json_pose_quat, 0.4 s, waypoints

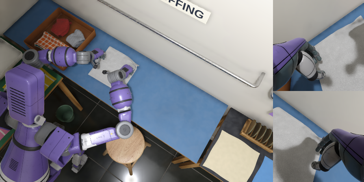R 653 -228 834, 3 0 -100, 100 -6 3, 31, tips 15 24 124, 21 70 125, 4 70 125, -12 71 121. L 663 -32 834, 3 0 -100, -100 5 -3, 32, tips 15 -23 124, 21 -70 125, 4 -70 125, -13 -71 121. Base. Camera 156 -570 2126, 31 16 -93, 49 -87 1
{"right": {"position": [0.653, -0.228, 0.834], "rotation": [0.011, 0.728, 0.685, 0.012], "gripper": 0.031, "thumb": [0.015, 0.024, 0.124], "index": [0.021, 0.070, 0.125], "middle": [0.004, 0.070, 0.125], "ring": [-0.012, 0.071, 0.121]}, "left": {"position": [0.663, -0.032, 0.834], "rotation": [0.012, -0.688, 0.725, -0.011], "gripper": 0.032, "thumb": [0.015, -0.023, 0.124], "index": [0.021, -0.070, 0.125], "middle": [0.004, -0.070, 0.125], "ring": [-0.013, -0.071, 0.121]}, "base": [0.000, 0.000, 0.000]}

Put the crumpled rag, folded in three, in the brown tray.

{"right": {"position": [0.627, -0.226, 0.816], "rotation": [-0.001, 0.723, 0.690, -0.002], "thumb": [0.015, 0.023, 0.124], "middle": [0.004, 0.071, 0.125], "ring": [-0.012, 0.071, 0.122]}, "left": {"position": [0.635, -0.029, 0.816], "rotation": [0.001, -0.694, 0.720, 0.002], "gripper": 0.031, "index": [0.021, -0.071, 0.125], "middle": [0.005, -0.071, 0.125]}}
